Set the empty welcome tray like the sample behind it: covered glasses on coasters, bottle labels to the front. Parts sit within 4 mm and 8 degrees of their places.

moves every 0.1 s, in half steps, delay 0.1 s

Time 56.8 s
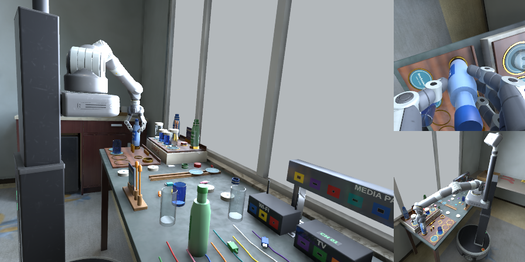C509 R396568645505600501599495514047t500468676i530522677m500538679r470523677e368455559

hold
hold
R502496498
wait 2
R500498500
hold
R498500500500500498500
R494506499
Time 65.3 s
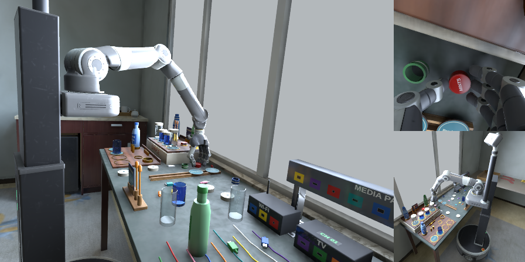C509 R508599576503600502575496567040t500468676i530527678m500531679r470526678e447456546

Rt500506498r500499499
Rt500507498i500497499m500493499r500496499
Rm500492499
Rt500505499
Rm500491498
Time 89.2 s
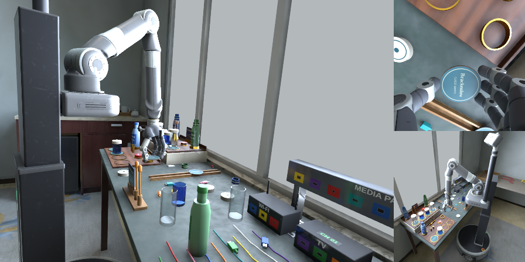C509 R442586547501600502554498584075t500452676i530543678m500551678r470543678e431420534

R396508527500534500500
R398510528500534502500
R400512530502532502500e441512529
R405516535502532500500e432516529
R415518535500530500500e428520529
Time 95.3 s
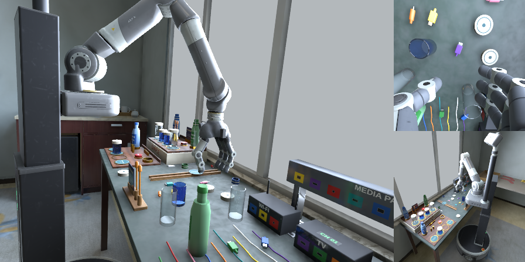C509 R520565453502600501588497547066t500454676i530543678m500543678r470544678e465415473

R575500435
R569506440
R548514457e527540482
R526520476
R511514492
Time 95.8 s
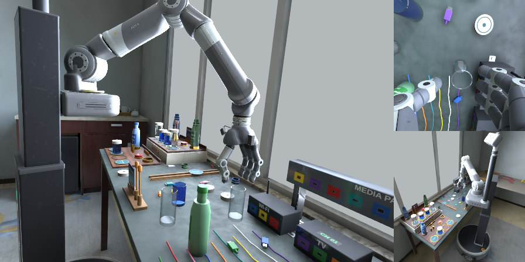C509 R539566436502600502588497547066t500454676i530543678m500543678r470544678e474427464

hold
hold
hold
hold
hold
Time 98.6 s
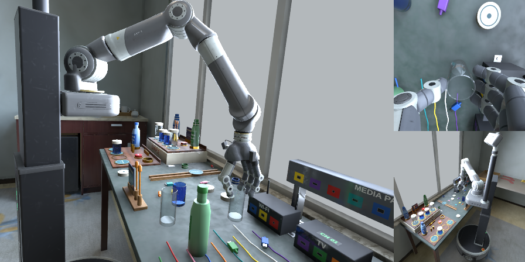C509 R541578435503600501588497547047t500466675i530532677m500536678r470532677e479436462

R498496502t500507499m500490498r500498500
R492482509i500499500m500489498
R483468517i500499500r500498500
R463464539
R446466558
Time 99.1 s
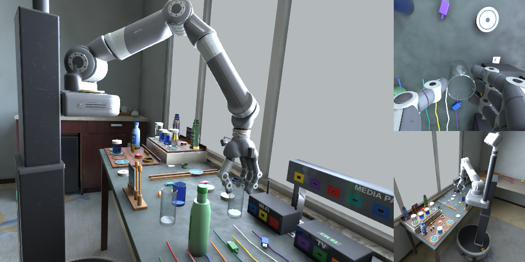C509 R539575437503600501588497547046t500467675i530529677m500536678r470529677e477432464

R436470570500498500500
R431474574
R429478575502498502500
R429478573502498502500
R429480573500498500500
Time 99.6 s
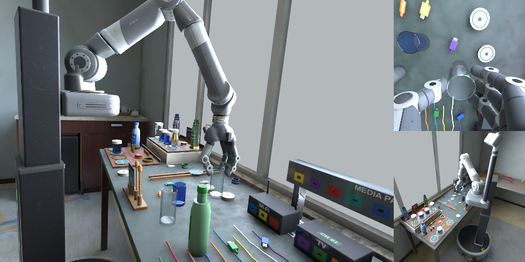C509 R522567456504600502588496548046t500467675i530529677m500536678r470528677e466416473

R429480575500498500500
R428480577500498502500e454466547
R429482575500498502500e454470547
R429484575e451472541
R429484575502498502500e449472536
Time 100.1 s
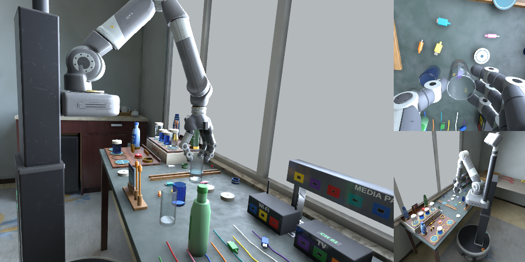C509 R502562477504600501587496549046t500467675i530529677m500536678r470528677e453405485

R429482575502496502500
R428482577
R428484577500498500500
R429484575
R429486575
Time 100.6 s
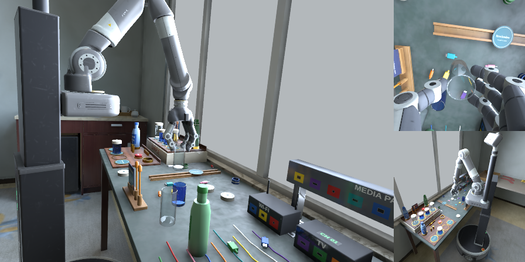C509 R482557499504600502586496551046t500467675i530529677m500536678r470528677e438398496

R429486575502498502500
R431484576502496500500
R431484576
R427486575500498500500
R429488575500498502500
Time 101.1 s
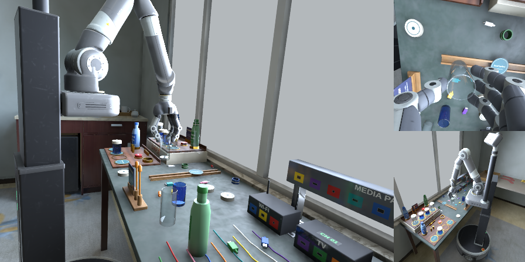C509 R462553520504600502585495553046t500467675i530529677m500536678r470528677e421394504

R428486577
R428486577502498500500
R429486575
R429488575500498500500e442502521
R429488575500496500500e444506521
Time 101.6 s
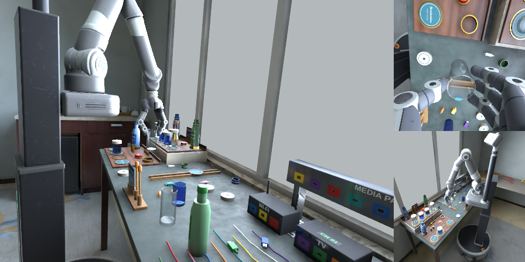C509 R442550542504600502584495554046t500467675i530529677m500536678r470528677e404393510

R428488577e448506518
R429488575e453508517
R429490575502498502500e457512517
R429490575
R429490575500498500500
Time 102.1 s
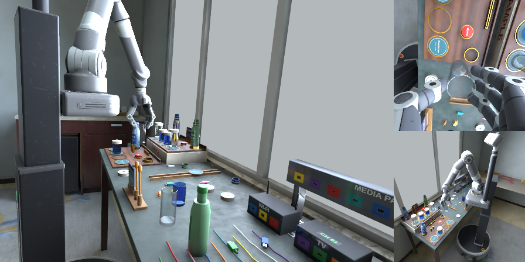C509 R422547563504600502583495556046t500467675i530529677m500536678r470528677e389395516

R429492575500496500500
R428492577
R428494577502498500500
R428496577502498500500
R429496575502498500500
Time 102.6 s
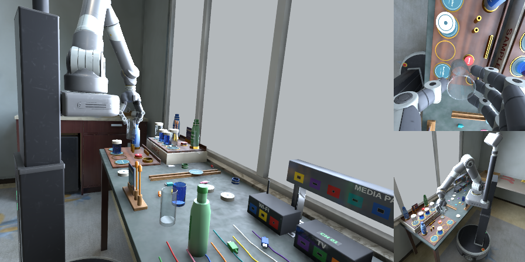C509 R402545585505600502582495557046t500467675i530529677m500536678r470528677e377401522

R429498575502498500500
R429502575502498500500
R429504575
R429510575502498500500
R431520574e463556539
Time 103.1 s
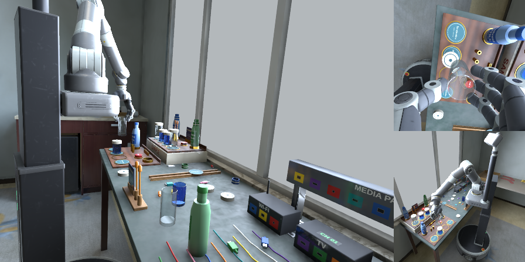C509 R382545606505600502581495558046t500467675i530529677m500536678r470528677e367411531

R438538567502498500500e465564543
R448554558502496500500e472566544
R465574539
R483586519
R495576507
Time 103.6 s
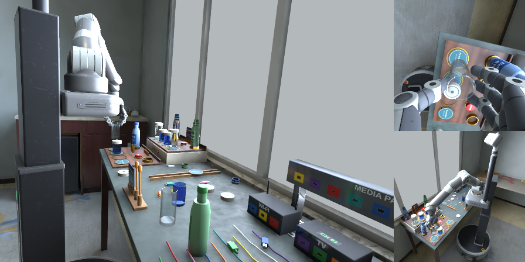C509 R366558624505600502579494560046t500467675i530529677m500536678r470528677e358429543

R502554502
R502526498
hold
R502498498
R502498500500498500500
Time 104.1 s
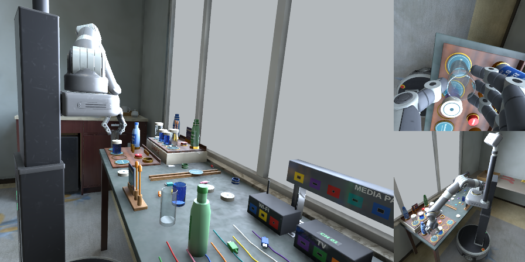C509 R365571625505600503580494560046t500467675i530529677m500536678r470528677e358437548

hold
hold
hold
R500500498
R500504500
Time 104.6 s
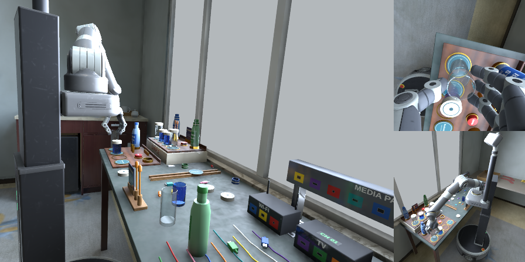C509 R365571625505600503579494561046t500467675i530529677m500536678r470528677e358437548

R502512500500500502500
R504514501
R504510501
R500504500
Rt500508499i500499500m500488498
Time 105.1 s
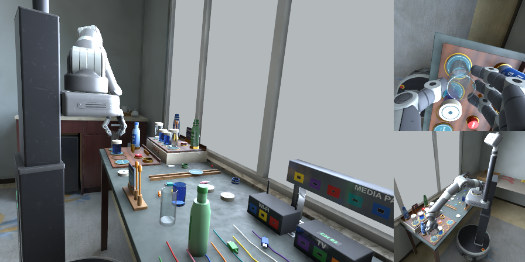C509 R366574625504600503579495561046t500467675i530529677m500536678r470528677e359439549

hold
hold
hold
R500500500t500508498i500499500m500487497r500499500
R498504498t500506498m500490498
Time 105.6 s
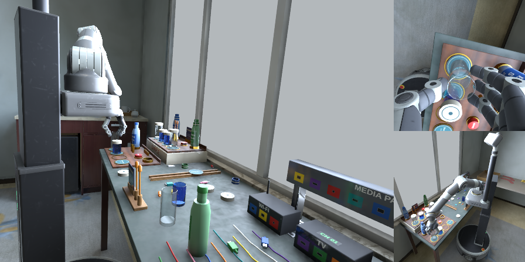C509 R365574625504600503579495561046t500467676i530528677m500537679r470528677e358439549

Rt500502499m500497499
Rt500499500i500501500m500501500r500501500
Rt500498500i500503500m500502500r500503500
Rt500496500i500505500m500503500r500505500
Rt500495500i500506500m500504500r500506500
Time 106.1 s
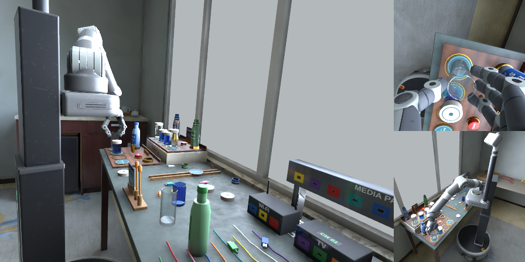C509 R365574625504600503579495561050t500466676i530529677m500539679r470529677e358439549

Rt500492500i500509501m500506500r500509501
Rt500494500i500508501m500503500r500508501
Rm500499500
Rm500497499
R500496500t500498500i500503500m500498499r500503500
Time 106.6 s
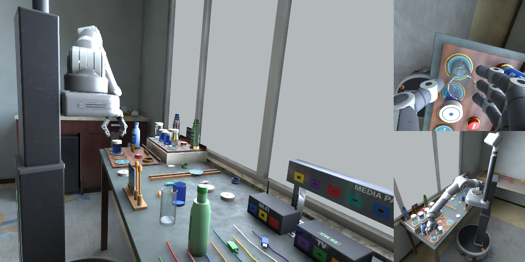C509 R365574625504600503579495561061t500458676i530539678m500543679r470539678e358439549

R500478500t500498500
R502458498t500496500i500505500m500503500r500505500
R517454485t500494500i500506500m500505500r500506500
R535462469
R556474453498498502500
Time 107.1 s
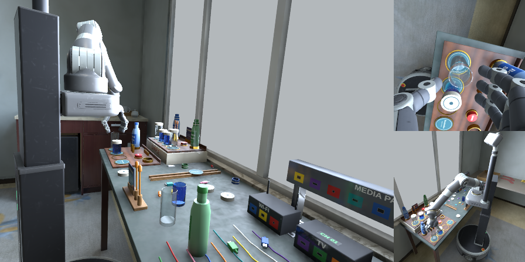C509 R367566622504600503579495561067t500454676i530544678m500544678r470544678e359433546

R571484439
R580490432498498500500
R580494430
R578498432500498500500
R580502432
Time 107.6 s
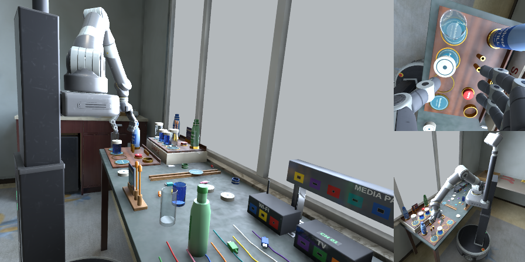C509 R388563605503600503578496563070t500452676i530546678m500546678r470546678e370420541

R582502430498498500500e545472485
R580502430498496500500e545476487
R578504432
R580506432
R580506432498498500500
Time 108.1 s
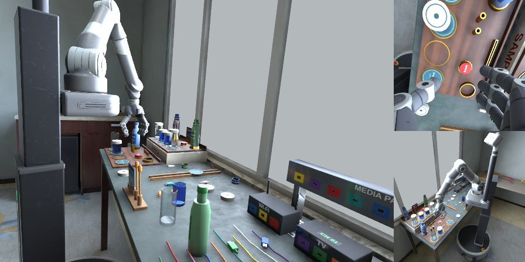C509 R410564585503600503576496564070t500452676i530546678m500546678r470546678e384411536

R580506430
R580506432500498500500
R580508430500498500500
R580510430
R580510432498498500500
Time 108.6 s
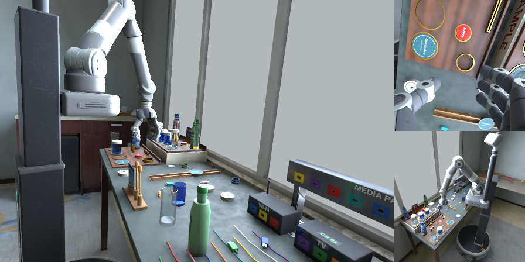C509 R433566566503600503575496566070t500452676i530546678m500546678r470546678e403407532

R580510432
R580510432500498500500
R578510430500498500500
R578510430500498500500
R580510432500498500500
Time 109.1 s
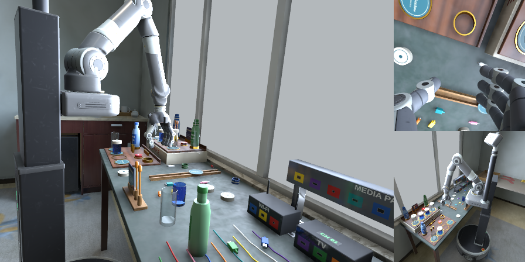C509 R455569546503600503573496568070t500452676i530546678m500546678r470546678e425407524

R580512432500498500500
R580512434500498500500
R580512432
R578514432498498500500
R578514432
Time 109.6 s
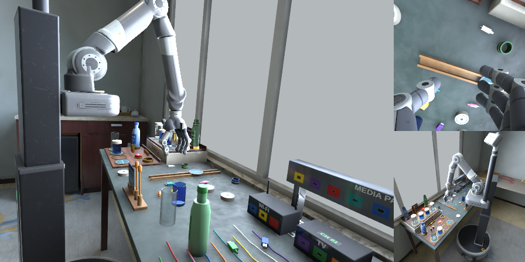C509 R477572527502600503572497569070t500452676i530546678m500546678r470546678e445410511

R578514432500498500500
R580514432
R580516432500498498500
R578518432
R578518432500498500500
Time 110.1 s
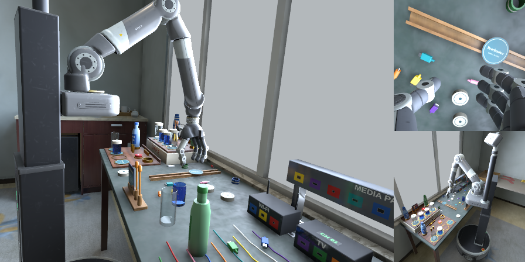C509 R499577508502600503570497571070t500452676i530546678m500546678r470546678e460415497

R580516432e539532460
R578518432498498500500e536534463
R576522433e537538458
R578524434500498498500e538542456
R578526434500498498500
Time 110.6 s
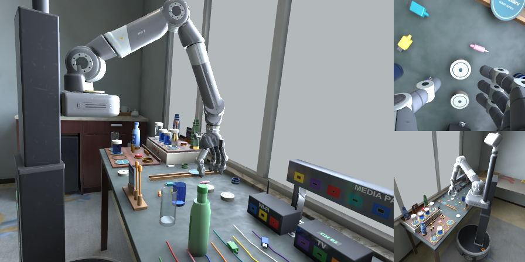C509 R521582489501600502569498572070t500452676i530546678m500546678r470546678e472425484

R575528437500498498500
R566532442500498498500
R547536459
R526536478
R509522493
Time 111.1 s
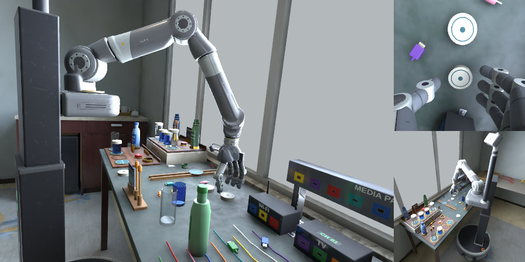C509 R538591474502600503568497573070t500452676i530546678m500546678r470546678e481439473

hold
hold
hold
hold
R502514500500498500500
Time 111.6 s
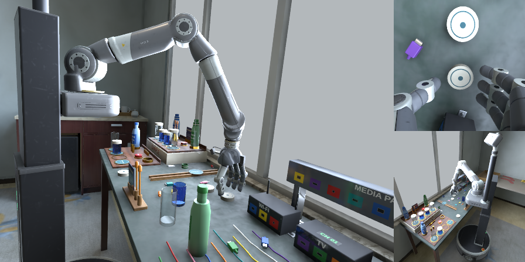C509 R539593474502600502568497573070t500452676i530546678m500546678r470546678e482442472

R502528500t500501500
R502532502t500503500i500499500m500499500r500499500
R500528502t500502500i500498500m500498500r500498500
R500514500t500503500
R500504500t500501500i500500501m500500501r500500501
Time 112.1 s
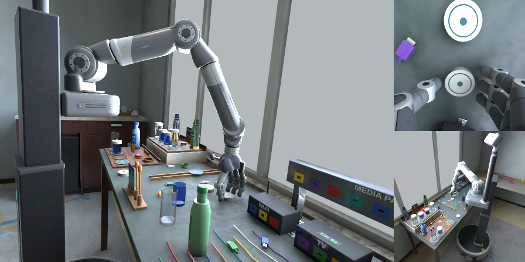C509 R539600474502600502567497574068t500454676i530545678m500545678r470545678e484447472

Ri500499500m500499500r500499500
Rt500504500i500496500m500496500r500496500
Rt500511500i500488500m500488500r500488500
Rt500501500i500499500m500499500r500499500
Rt500504500i500499500m500499500r500499500
Rt500499500i500495500m500500499r500495500
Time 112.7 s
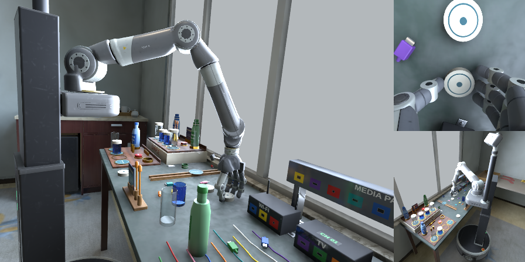C509 R539600474502600502567497574056t500460676i530538678m500538678r470538678e485448472

Ri500495500m500499500r500495500
Ri500495500r500495500
Rt500502500i500500499r500501500
Rt500504500i500500499m500498500r500500499
hold
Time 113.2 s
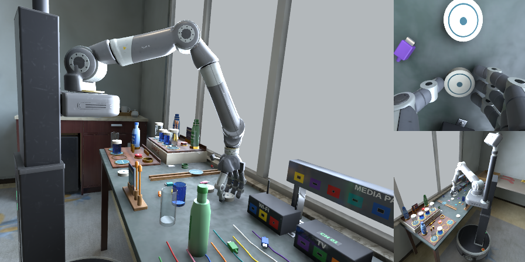C509 R539600474502600502567497574057t500459676i530535678m500540678r470535678e485448472

Rr500499500
Rt500503499i500499500
Rm500497499
R498496500r500499500
R493480505m500496500
R483464515500498500500
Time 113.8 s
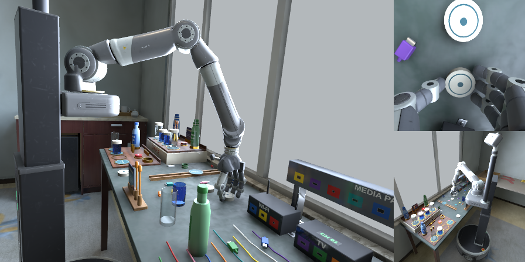C509 R539599474502600502567497574054t500462676i530534677m500539678r470535678e484447472

R462456534500496500500
R441456553500496502500
R427460563500496502500
R422466566500494500500
R420470568500494500500
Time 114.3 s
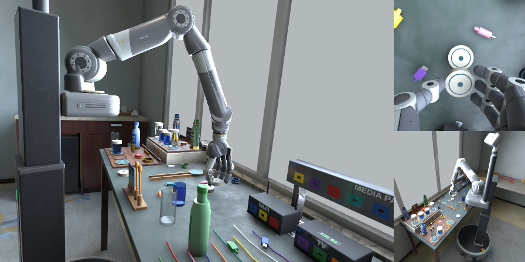C509 R525588487502600503564497576054t500462676i530534677m500539678r470534678e477433479

R420472568500494502500
R422474568500494502500
R422474568500494502500
R420476568500494502500
R420476570500494500500
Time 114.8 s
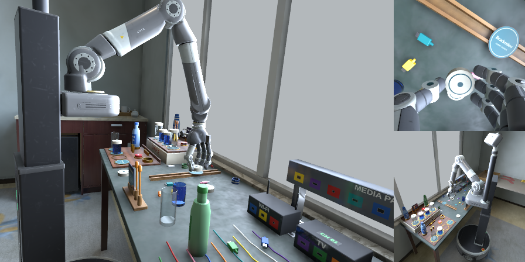C509 R503580506502600503560497580054t500462675i530534677m500539678r470534678e466421492

R420478570500494500500
R420478570500494502500
R420480568500494502500
R420480568500494502500
R420480568500494502500
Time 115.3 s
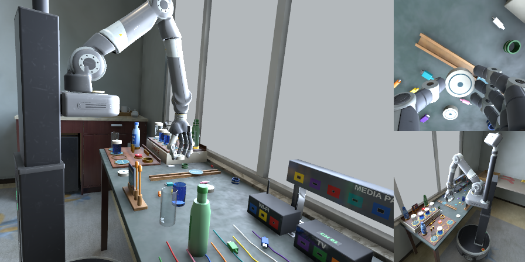C509 R480574525502600502555497583054t500462675i530534677m500539678r470534678e451412506

R420480570500494500500
R418482570500494500500
R420482570500494502500
R420484570502494502500
R420484570502494500500
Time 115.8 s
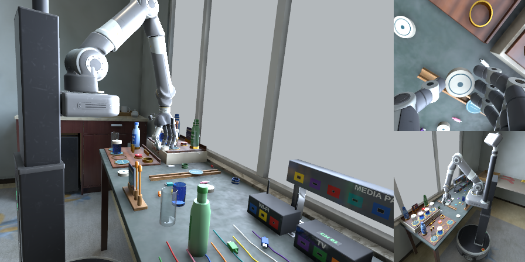C509 R455568547501600503550497587054t500462675i530534677m500539678r470534678e429407520

R418484568500494500500e425492534
R420484570500494500500e424494532
R420484570500494500500
R420484570500494502500
R418486570502494502500
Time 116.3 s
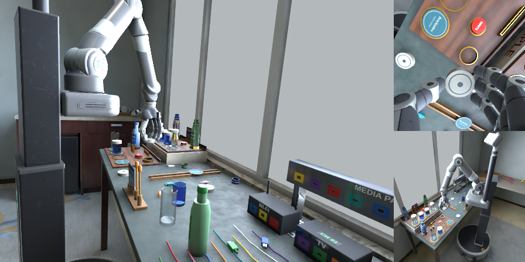C509 R434564565502600502545497589054t500462675i530534677m500539678r470534678e413405527

R420486570502494500500
R420486570500494500500
R420488570500494500500
R418490570502494500500
R420490570502494500500
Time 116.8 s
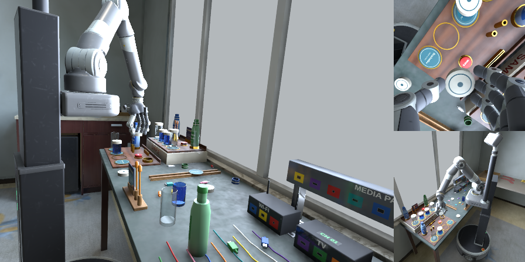C509 R412561585501600503540497592054t500462675i530534677m500539678r470534678e396407532

R420490570500494500500
R418490570500494500500
R420492570502494500500
R420494570502496502500
R418496570502494502500
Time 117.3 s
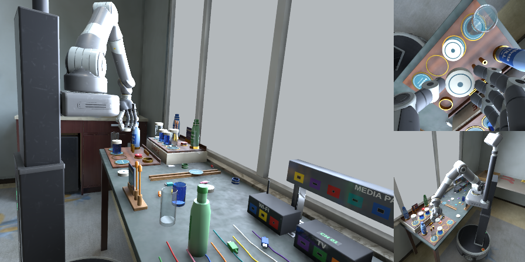C509 R389558604501600503535497594053t500462675i530534677m500539678r470534678e382413538

R418500570500494500500
R422506566500494500500e453546527
R429512561502494500500e459548526
R451524541
R474530520
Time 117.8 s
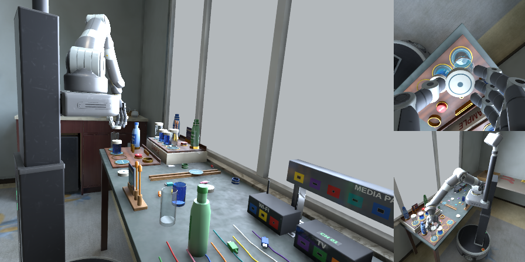C509 R367560623501600502530497595053t500462675i530534677m500539678r470534678e371425545

R492518509
hold
hold
hold
hold
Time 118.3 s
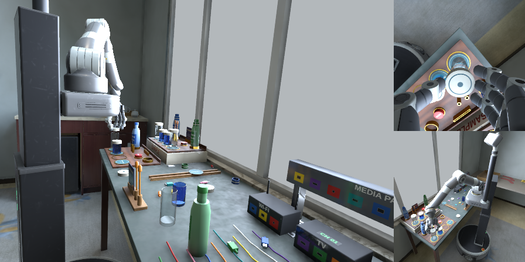C509 R366563625501600503530497595053t500462675i530534677m500539678r470534678e369429548

hold
R502512500
R502524502
R502524502
R502516502
hold
